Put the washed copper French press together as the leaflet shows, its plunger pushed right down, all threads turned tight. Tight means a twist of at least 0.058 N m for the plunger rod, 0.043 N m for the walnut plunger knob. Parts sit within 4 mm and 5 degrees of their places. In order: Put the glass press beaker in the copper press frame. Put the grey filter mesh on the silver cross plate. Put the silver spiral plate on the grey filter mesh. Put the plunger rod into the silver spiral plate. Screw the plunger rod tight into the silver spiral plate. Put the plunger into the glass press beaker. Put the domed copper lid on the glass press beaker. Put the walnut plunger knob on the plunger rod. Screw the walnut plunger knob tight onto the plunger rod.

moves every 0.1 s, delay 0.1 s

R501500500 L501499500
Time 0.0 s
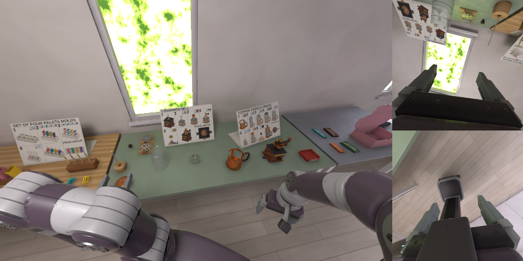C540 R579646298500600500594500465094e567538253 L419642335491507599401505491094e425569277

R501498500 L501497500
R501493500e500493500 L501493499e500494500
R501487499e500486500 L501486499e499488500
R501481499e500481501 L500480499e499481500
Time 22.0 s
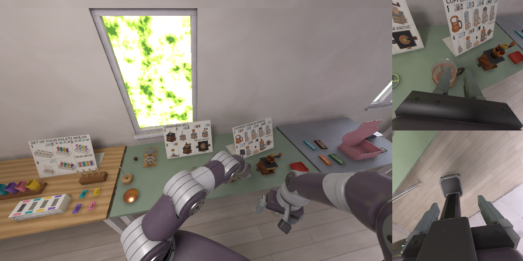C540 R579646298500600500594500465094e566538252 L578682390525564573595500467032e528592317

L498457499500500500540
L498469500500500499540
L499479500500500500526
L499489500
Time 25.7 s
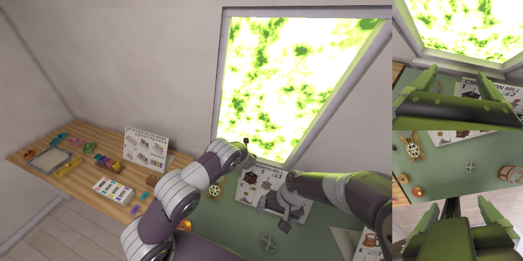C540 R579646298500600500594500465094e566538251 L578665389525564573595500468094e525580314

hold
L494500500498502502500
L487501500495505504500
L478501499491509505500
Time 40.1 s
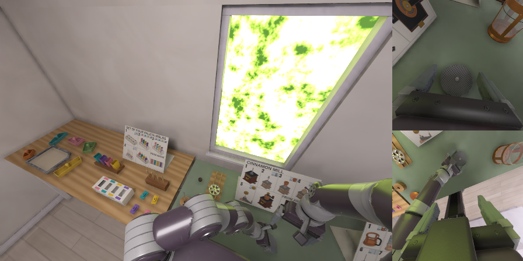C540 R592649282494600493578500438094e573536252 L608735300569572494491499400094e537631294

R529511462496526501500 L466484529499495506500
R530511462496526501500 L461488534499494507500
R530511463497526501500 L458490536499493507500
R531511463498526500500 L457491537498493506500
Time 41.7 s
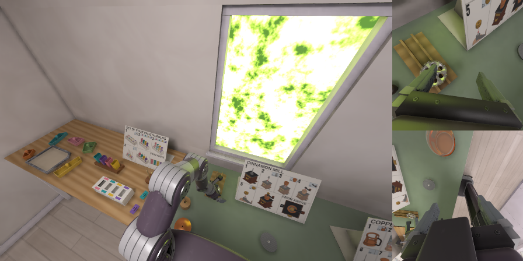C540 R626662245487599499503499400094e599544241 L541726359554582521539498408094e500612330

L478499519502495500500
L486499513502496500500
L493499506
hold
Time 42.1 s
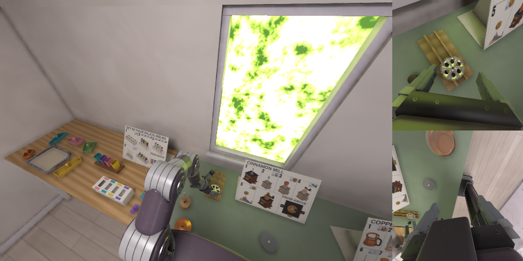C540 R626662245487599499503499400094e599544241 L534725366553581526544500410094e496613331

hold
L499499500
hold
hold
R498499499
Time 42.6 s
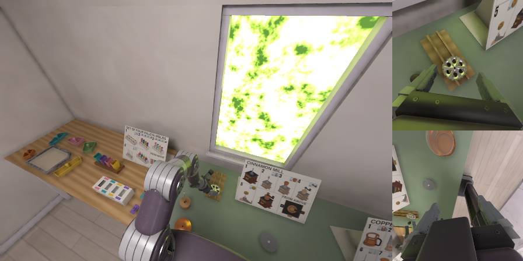C540 R626662245487599498503499400094e599544241 L533726366553581527545500411094e495613332

R498498499
R498498499
hold
hold
Re506497501 L502503501
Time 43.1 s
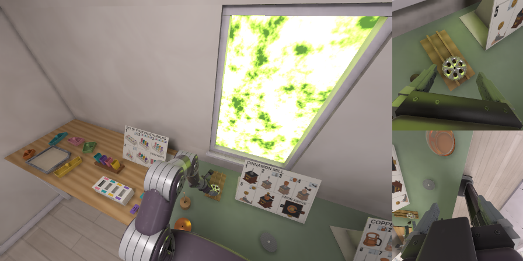C540 R625662245487599498503499400094e599544241 L533726366553581527545500411094e495613332

L505507504
L510514507
L513520509
L513522510
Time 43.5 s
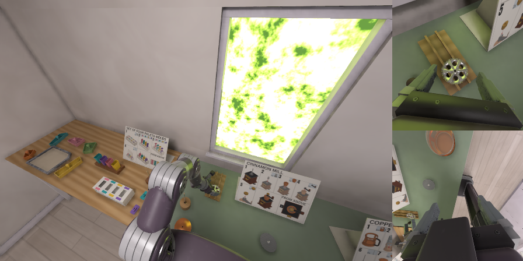C540 R625663245487599499503499400094e600545242 L536732369552581526545500411094e497618332

L510522508
L505519505
L502515502
L500510500
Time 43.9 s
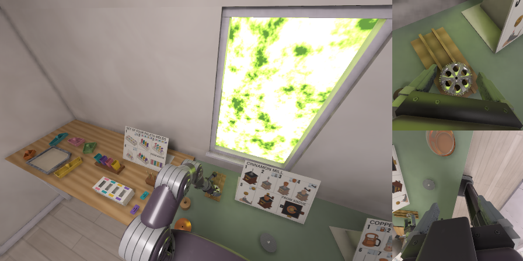C540 R625663245487599499503499400094e600545241 L540741372553581526545500411094e499629333

L499506499
hold
L499500500
hold
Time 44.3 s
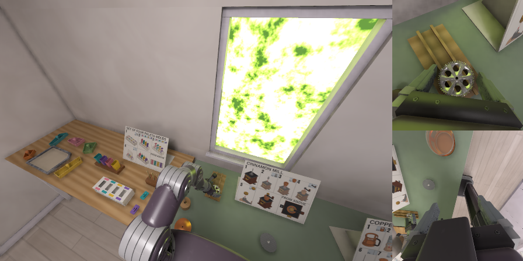C540 R625663245487599498503499400094e600545242 L540744372553581527545500411094e499633333

L499499500500500500488
hold
L499499499
hold
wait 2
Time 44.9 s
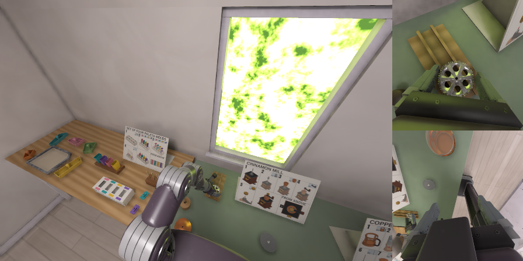C540 R625663245487599498503499400094e600545242 L540744372552581527545500411086e499633333

L499496500
L499492499
L499485499
L500480497
L504475493500502500500
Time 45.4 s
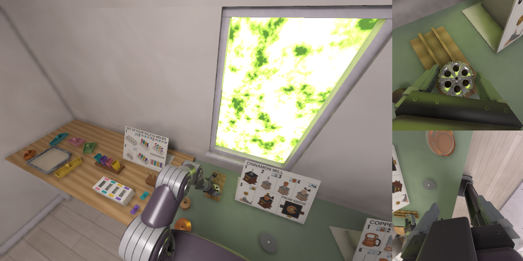C540 R625663245487599498503499400094e600545241 L540739372552581527545500411086e499627333

L508473487500503500500
L514474480499504500500
L520476473499506500500
L525478466499508500500
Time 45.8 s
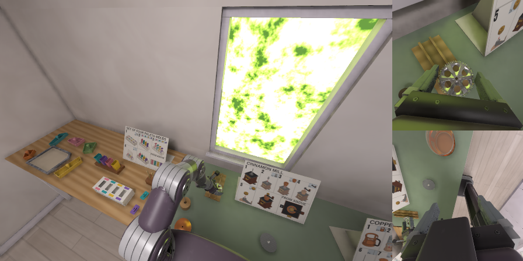C540 R625663245487599498503499400094e600545242 L545729366553581525542500409086e504616329

L528480462500509499500
L529484459500509499500
L530488458499510499500
L530492458499510500500
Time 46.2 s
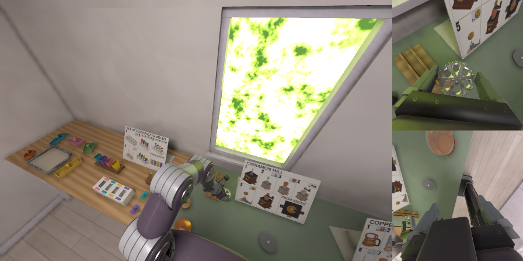C540 R625663245487599498503499400094e600545242 L557721351556581518530501405086e512609321

L531495458499510500500
L530498457500510500500
R498499499 L530500457500510499500
L530503457499509499500
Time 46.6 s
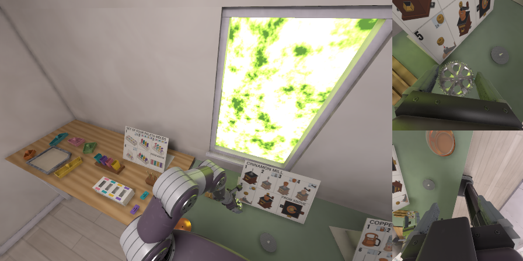C540 R625663245487599498503499400094e600545242 L571720333557581510516501401086e521608311

L529507458499509499500
L528513460500509499500
L527518462500509499500
L525523463500508500500
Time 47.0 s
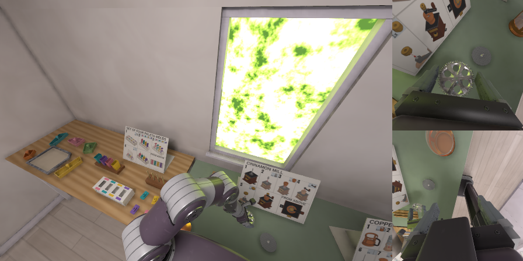C540 R625663245487599498503499400094e600545242 L584724317559581502504500400086e529614302

L524525465500508500500
L520523469500507499500
L516518475500506499500
L511512482
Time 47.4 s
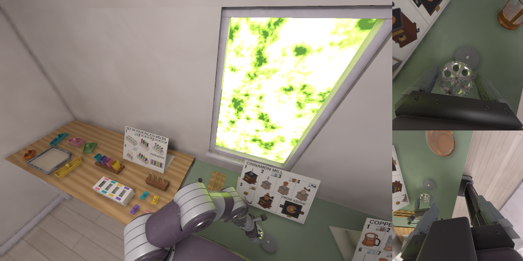C540 R625663245487599498503499400094e600545242 L592733305558581497494500400086e533623297

L506508488500502500500
L502504494
hold
hold
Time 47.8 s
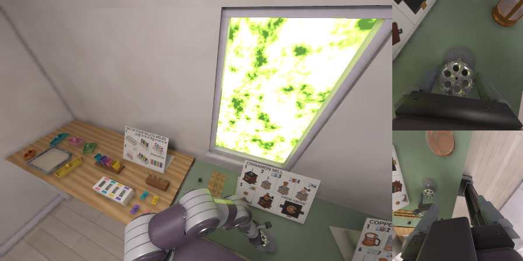C540 R625663245487599499503499400094e600545242 L596738299558581495490500400086e535628293

hold
L502500499
L506501498
L512502497
L517504496
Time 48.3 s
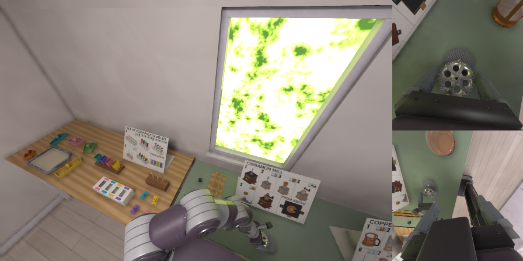C540 R625663245487599499503499400094e600545242 L599738299558581495491500400086e537629293

L521505495
L521505495
L517505496
L513505497
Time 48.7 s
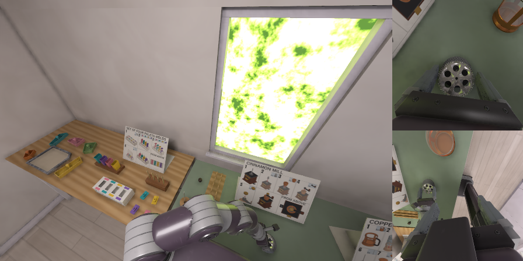C540 R625663245487599499503499400094e600545242 L606740298558581495491500400086e539633291

L507503498
L503501499
hold
hold
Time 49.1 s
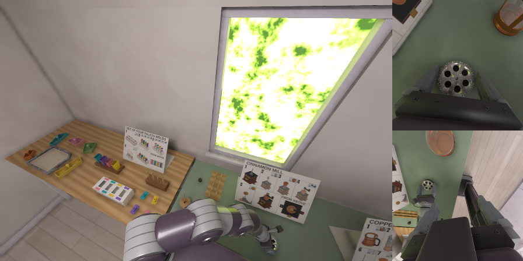C540 R625663245487599499503499400094e600545242 L611742297558581495491500400086e541637290

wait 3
L499500500
L499501500
L499502500
L499502499
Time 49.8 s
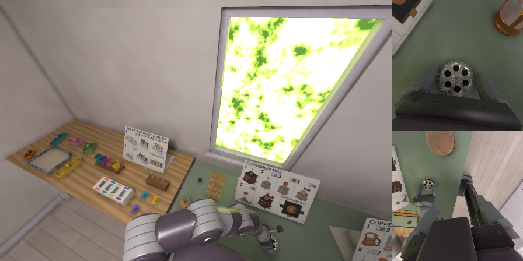C540 R625663245487599499503499400094e600545242 L611743297558581495491500400086e541638290

L499502499
L498503500
L498504500
L499504500
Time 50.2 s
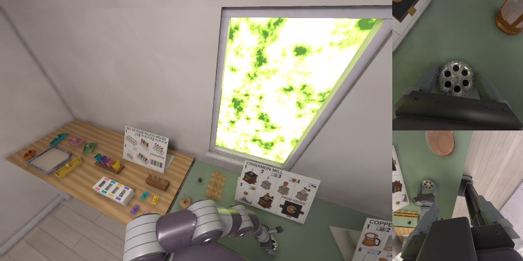C540 R625663245487599499503499400094e600545242 L611744297558581495491500400086e541639290

L499504499
L498504499
L498499500
hold
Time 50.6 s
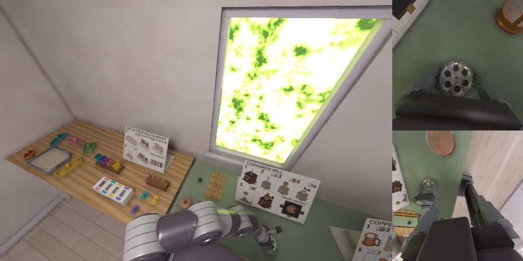C540 R625663245487599499503499400094e600545242 L611746297559581494491500400086e541640291

hold
L499499499
hold
hold
hold
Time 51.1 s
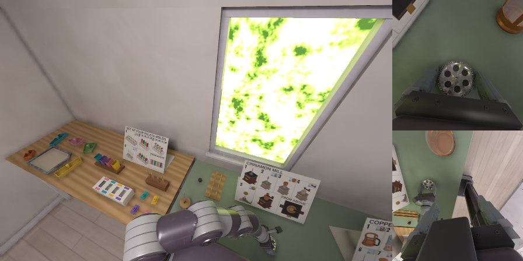C540 R625663245487599499503499400094e600545242 L611746297558581495491500400086e541640290

L499499500500501500510
hold
hold
hold
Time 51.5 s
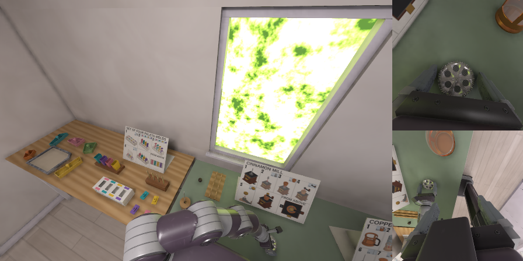C540 R625663245487599499503499400094e600545242 L611746297558581494490500401094e541640291

hold
L498499499
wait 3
L499496500
L499493500
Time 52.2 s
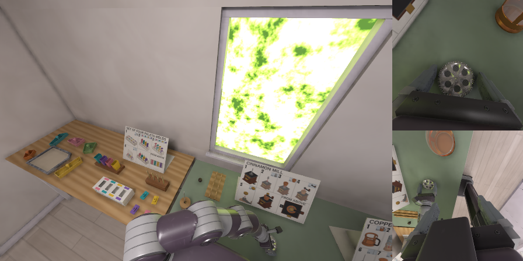C540 R625663245487599499503499400094e600545242 L611746297558581494490500401094e541640291

L498488500
L497483500499499500500
L493475502499499502500
L487470505499498504500
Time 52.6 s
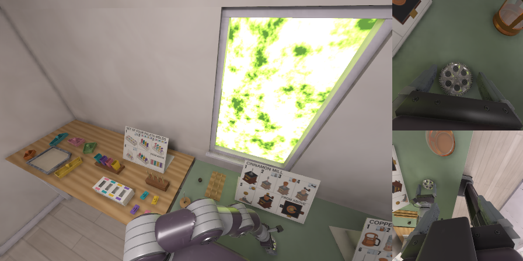C540 R625663245487599498503499400094e600545242 L610741297558581494490500400094e541635291

L479466509499497505500
L472465513498496506500
L467465518497494507500
L464465521497493507500
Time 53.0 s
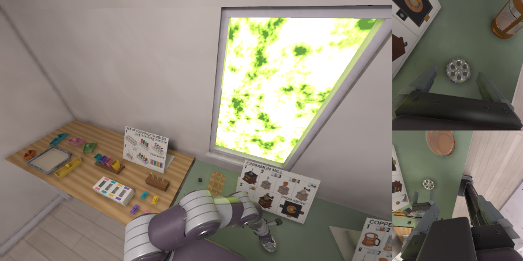C540 R625663245487599499503499400094e600545242 L601726302553585495496497400094e540613296

L463464522497493506500
R498499500 L464463522498492505500
R494500503500497501500 L465463523499491504500
R487501506500494503460 L466462524499491503500
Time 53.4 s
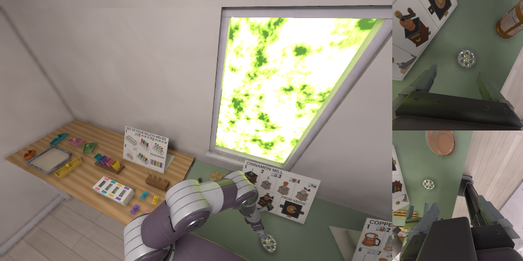C540 R625663245487599499503499400094e600545242 L589713310547588497506494400094e535598300

R477504512500488506460 L468461526499491502500
R469506519500482508460 L470460527500491501500
R460508525499475510476 L471460528501490499500
R453509529498468512500 L472459529502490498500
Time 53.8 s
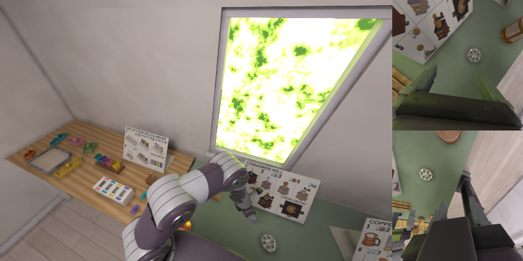C540 R615666252478597494525499403037e600546250 L574694322546589504521494402094e522577305

R451509530498463513500 L473458531502490497500
R450509530497459513500 L474456533503489497500
R452510529497457512500 L474455534504489496500
R453510529498455510500 L474454535506489495500
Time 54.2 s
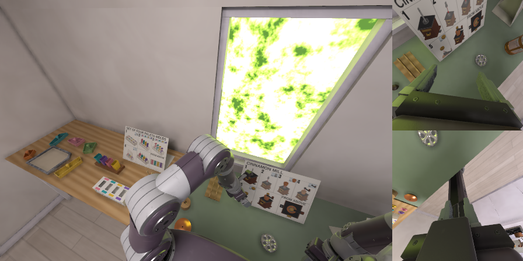C540 R595670264470591473572503431030e595552270 L563676335549586515536496407094e509564304

R454511529499454508500 L473454536507489494500
R454511530500454507500 L470455535507488495500
R455511532501457506500 L464462531505487496500
R456512534502459506500 L457471525504487498500
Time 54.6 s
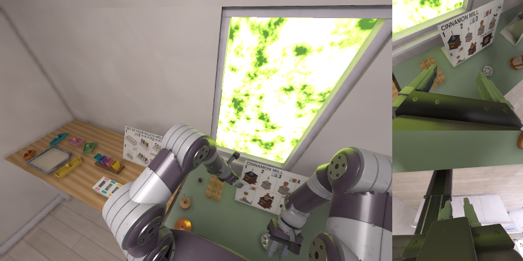C540 R576675277486588454599511490030e575558289 L552658350552580531550500414094e495554300

R456512534504463506500 L450482517501486500500
R456512535505466506500 L443491510499485501500
R455512536506469506500e473507508 L437498505497483502500e478489493
R454513536506472506500e458514508 L434502503496482503500e480491494
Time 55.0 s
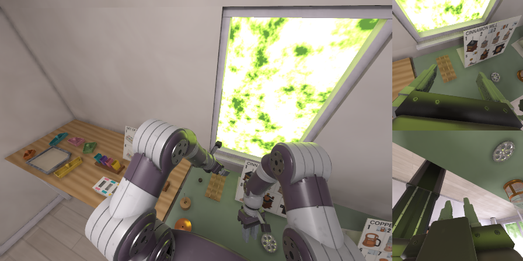C540 R558680291505589455589517542030e555564296 L530651356546579541567500426094e485548295

R454514537507474506500e460515507 L433504502496480503500e480493493
R453513537507476506500e465516505 L432504502497479502500e481495493
R453513537507478507500e469517504 L430503501497478502500e481494496
R453513537508480507500e472518503 L429501501497477502500e481495497
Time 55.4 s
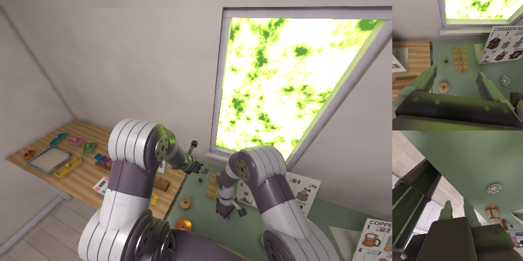C540 R538686307513593465566518573030e539571298 L502653357531582548585498447094e477546293

R453513537508481507500e474519503 L429500501498476501500e482497496
R453512537508482508500e476521503 L429500501499476501500e482499496
R452512538509483508500e478522503 L428499500500476502500e482500496
R452512538509484508500e479524502 L427499499500476502500e482501497
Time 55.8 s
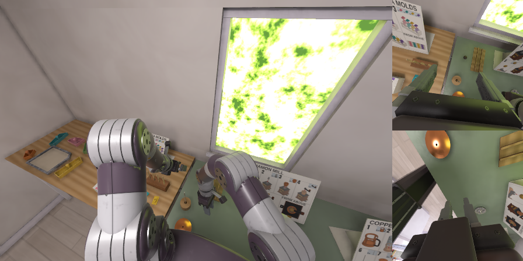C540 R521691320512596476545516588030e531578299 L476654357517584552597497474094e471545293

R453512537510485508500e481526503 L427498498501476502500e482503498
R454511536510486508500e482526502 L427497497502477502500e481504500
R459510532509487507500e484526502 L429496497502479503500e480504501
R466508526508490506500 L431495499503481503500e480505503
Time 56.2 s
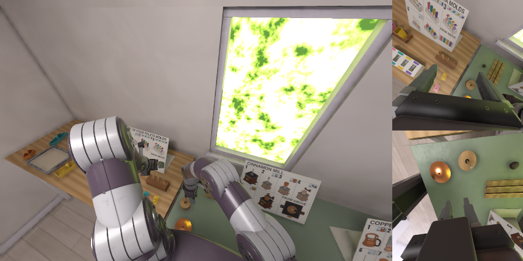C540 R499696337505599492520507598030e521591300 L443654356496583556599497511094e461546293

R475505519507493505500 L440495500503484504500e481506504
R485502512505496504500 L451495501503488504500e483505503
R493500506503498502500 L465495501502492503500e489505503
L478496501501495502500
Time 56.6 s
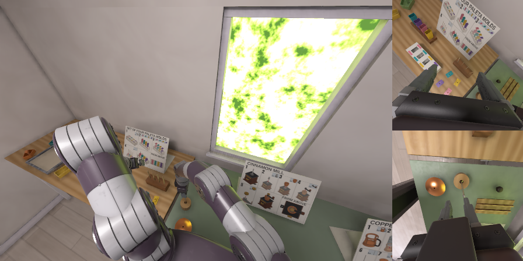C540 R490698344501600499511501599030e519596300 L422653357483581557596500529094e456547294

L489497501501497502500
hold
hold
hold
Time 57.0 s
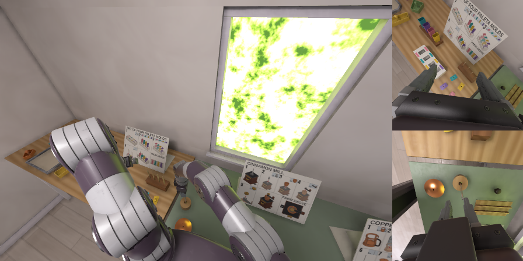C540 R489698345500600500511500599030e519596300 L415652358479579557594501533094e454548294

hold
hold
R502500499 L502498497
hold
R502499498
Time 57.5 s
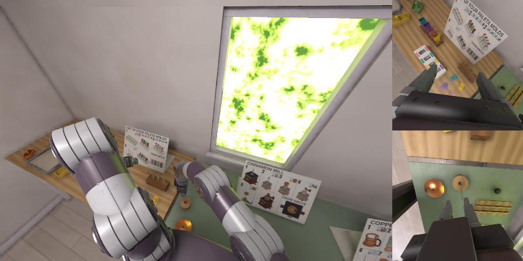C540 R490699345500600500511500599030e519596300 L415651357479579557594501533094e454548294

hold
hold
R501501500
R501503502
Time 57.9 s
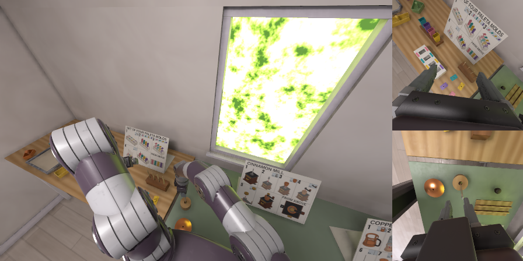C540 R490699345500600500511500599030e519596300 L415651357479579557594501533094e454548294

R500507505
R500510508
R501514507
R501515505
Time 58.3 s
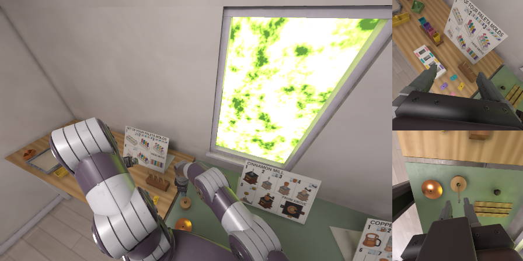C540 R490703348501600499511501599030e519603302 L415651357479579557594501533094e454548294

R500516502501499501500
R500515500
R501511499
R501507498
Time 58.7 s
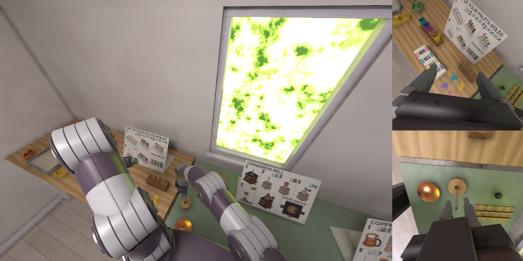C540 R489709349500600500510500600030e519608303 L415651357479579557594501533094e454548294

hold
hold
hold
R501499499500500500470
hold
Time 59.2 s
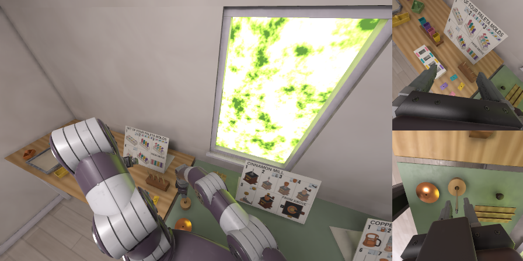C540 R489711348500600500510500600030e519609303 L415651357479579557594501533094e454548294

hold
hold
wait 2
R500496499
R500492499
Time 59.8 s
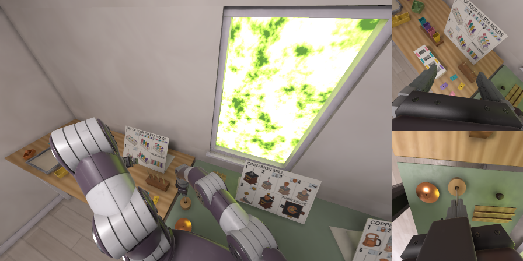C540 R490710349500600500510500600005e519609303 L415651357479579557594501533094e454548294

R501486499
R501480498
R502472498
R504468498500499500500
